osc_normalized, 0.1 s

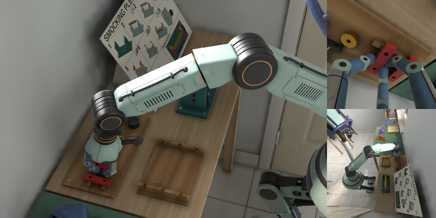R 603 291 24, 22 0 -98, 0 100 0, 15, tips 0 -21 147, 11 9 147, -8 9 148. Base. Camera 171 927 1051, 24 -64 -73, -95 -31 -4

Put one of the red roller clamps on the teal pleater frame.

[0.000, 0.000, 0.002, 0.000, 0.000, 0.000, 0.99, 0.000, 0.000, 0.000, 0.000, 0.000, 0.000, 0.000, 0.000, 0.000, 0.000, 0.000, 0.000]
